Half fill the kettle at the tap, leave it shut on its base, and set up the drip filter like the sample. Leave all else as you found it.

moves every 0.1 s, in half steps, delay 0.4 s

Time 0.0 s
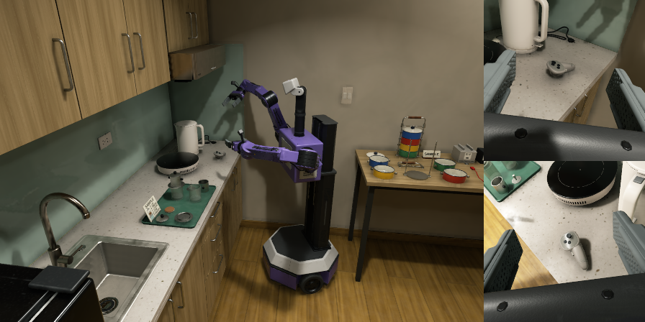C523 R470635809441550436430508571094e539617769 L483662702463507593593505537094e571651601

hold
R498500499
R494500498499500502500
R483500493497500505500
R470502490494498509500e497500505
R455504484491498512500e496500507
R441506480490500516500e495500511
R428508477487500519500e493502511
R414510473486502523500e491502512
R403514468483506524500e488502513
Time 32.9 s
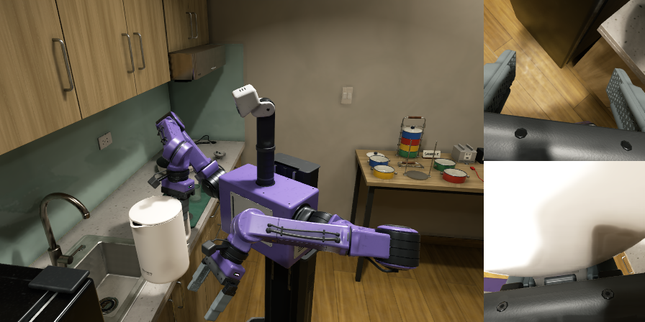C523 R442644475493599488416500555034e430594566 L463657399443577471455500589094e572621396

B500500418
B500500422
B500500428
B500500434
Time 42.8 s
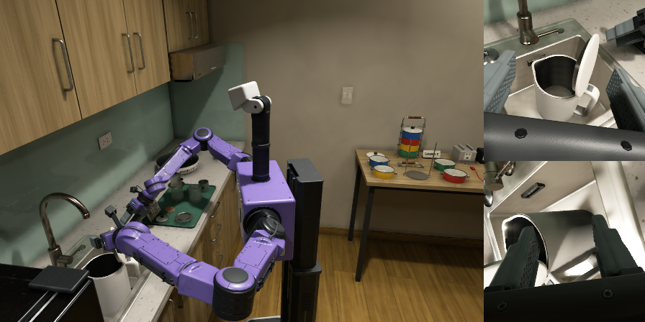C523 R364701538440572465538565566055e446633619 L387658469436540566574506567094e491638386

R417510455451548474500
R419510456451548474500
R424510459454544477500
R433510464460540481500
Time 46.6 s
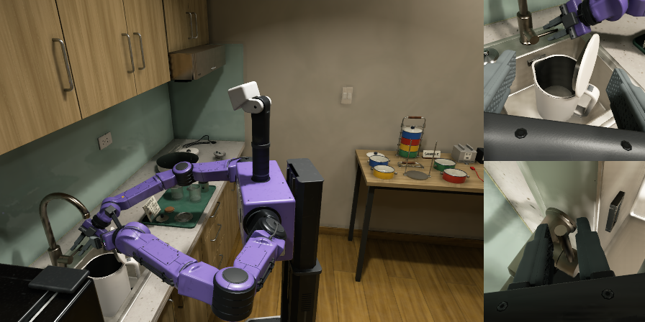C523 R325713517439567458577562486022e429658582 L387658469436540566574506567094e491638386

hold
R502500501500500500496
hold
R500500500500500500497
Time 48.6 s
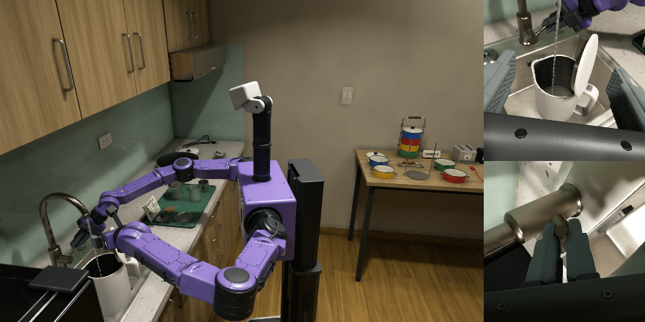C523 R326703514439567458549574546011e429653581 L388658470436540566574506567094e491638386

R479488484547446535500
R479488484545450535500
R479490484539454531500
R479490484532462527500
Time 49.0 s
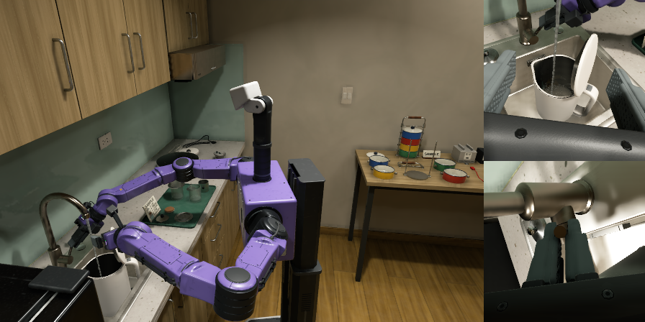C523 R326700511439568458521565573010e429652578 L388658469436540566574506567094e491638386

R481492487525468521500
R482494489517478515500
hold
hold
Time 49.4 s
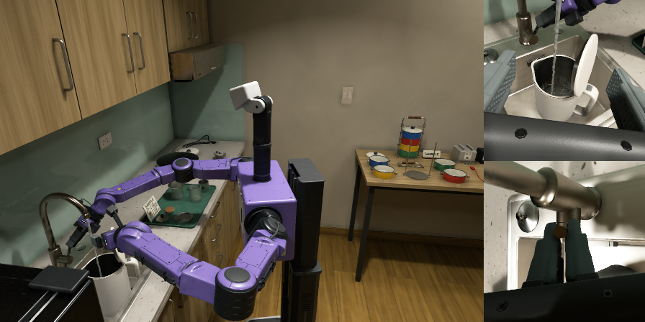C523 R326699509439568459491546588010e429651575 L388658470436540566574506567094e491638386

R486498498499496504500
hold
hold
hold
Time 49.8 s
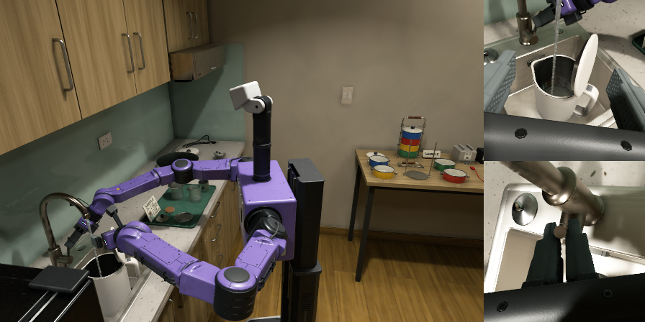C523 R325698507439568459478536591010e429651573 L387658470436540566574506567094e491638386

hold
hold
hold
hold
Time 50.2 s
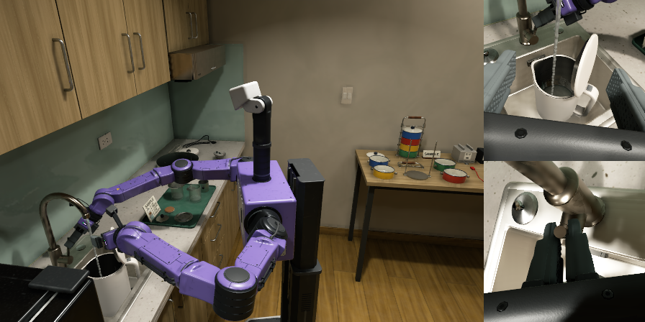C523 R325698507439568458477535591010e429651574 L387658470436540566574506567094e491638386

hold
hold
hold
hold
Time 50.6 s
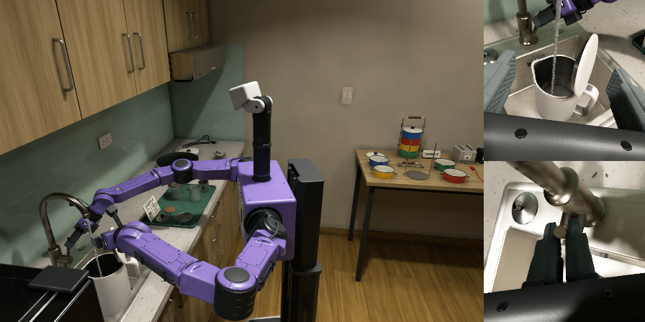C523 R325698507439568458477535591010e429651574 L387658470436540566574506567094e491638386

hold
hold
hold
hold
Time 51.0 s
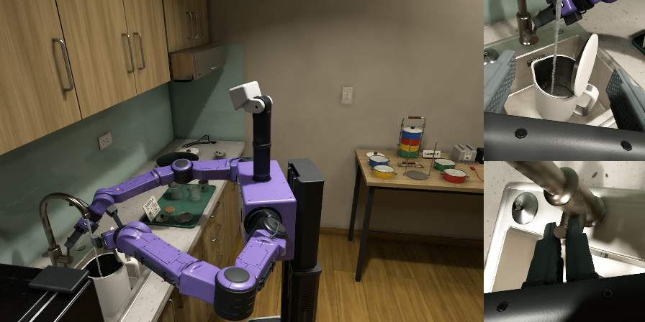C523 R325698507439568458477535591010e429651574 L387658470436540566574506567094e491638386

hold
hold
hold
hold
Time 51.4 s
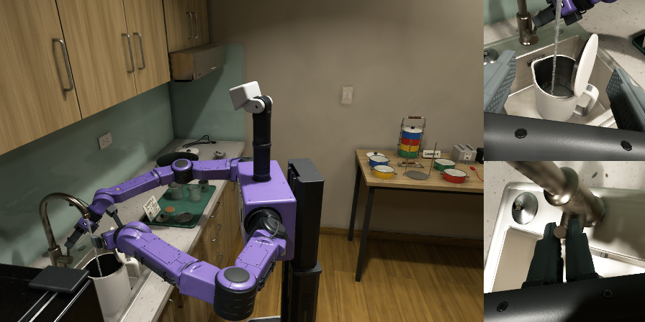C523 R325698507439568458477535591010e429651574 L387658470436540566574506567094e491638386

hold
hold
hold
hold
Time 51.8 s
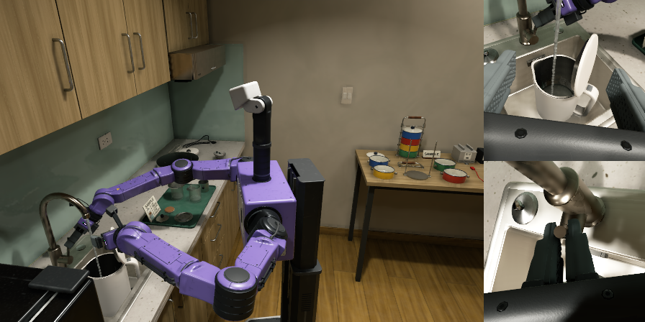C523 R325698507439568458477535591010e429651574 L387658470436540566574506567094e491638386

hold
hold
hold
hold
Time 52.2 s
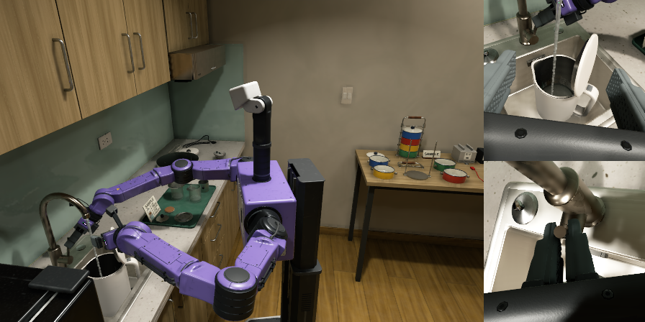C523 R325698507439568458477535591010e429651574 L387658470436540566574506567094e491638386

hold
hold
hold
hold
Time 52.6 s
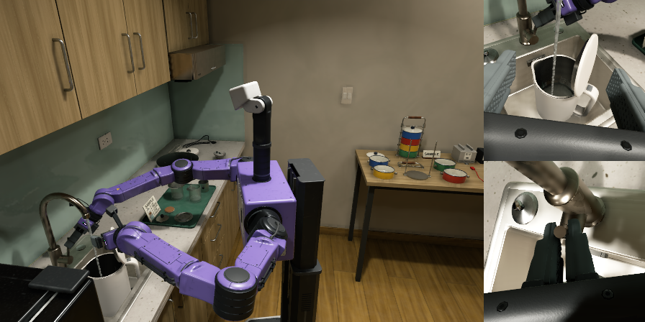C523 R325698507439568458477535591010e429651574 L387658470436540566574506567094e491638386

hold
hold
hold
hold
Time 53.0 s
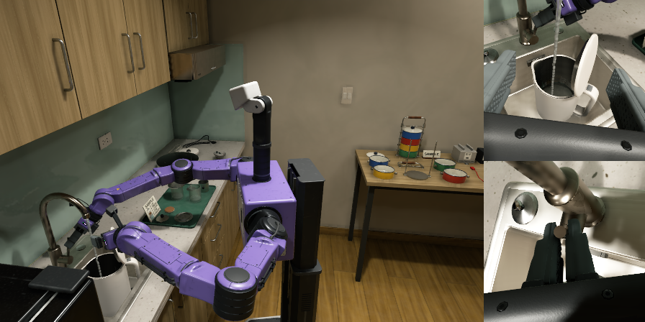C523 R325698507439568458477535591010e429651574 L387658470436540566574506567094e491638386

hold
hold
hold
hold
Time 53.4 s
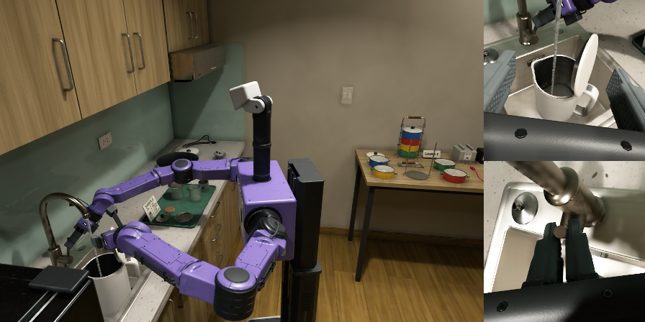C523 R325698507439568458477535591010e429651574 L387658470436540566574506567094e491638386

hold
hold
hold
hold
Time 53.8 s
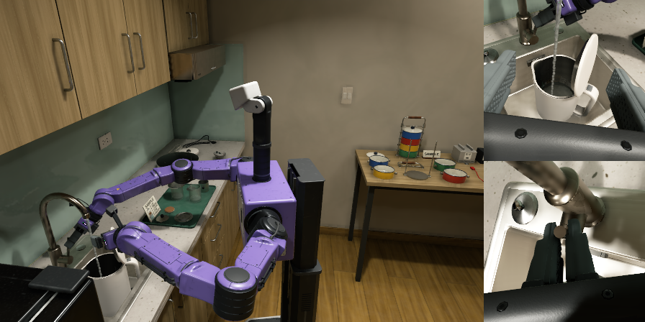C523 R325698507439568458477535591010e429651574 L387658470436540566574506567094e491638386

hold
hold
hold
hold
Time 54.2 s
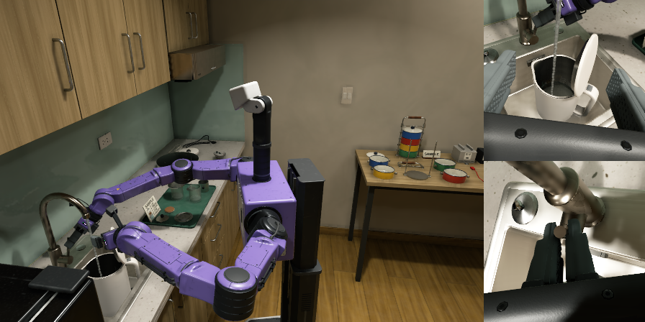C523 R325698507439568458477535591010e429651574 L387658470436540566574506567094e491638386

hold
hold
hold
hold
